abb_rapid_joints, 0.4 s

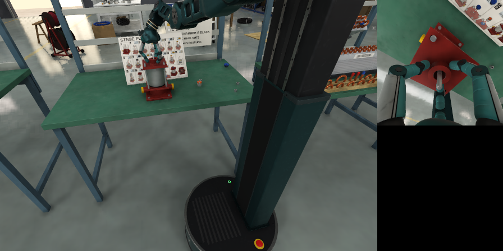R joints 77 65 31 40 -89 101, 288 -570 987, 1 -1 -100, -100 -8 -1, 50, tips 0 -33 152, 27 15 151, -31 18 152. Torso joints 696. Base. Camera 327 488 1328, -16 -77 -62, -97 23 -3
MoveAbsJ [76.8,65.4,31.5,40.0,-89.1,100.7], vmax, fine, tool0;
g_MoveTo 49.7;
Set_thumb [0.0,-33.3,152.3];
Set_index [26.7,15.4,151.5];
Set_middle [-30.7,17.7,151.6];
Set_torso [696.1];
Set_base [0.0,0.0,0.0];

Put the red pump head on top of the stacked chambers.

MoveAbsJ [76.8,65.3,33.3,40.1,-90.4,101.7], vmax, fine, tool0;
g_MoveTo 52.9;
Set_thumb [0.0,-33.4,152.3];
Set_index [27.0,15.6,151.4];
Set_middle [-33.1,19.1,151.7];
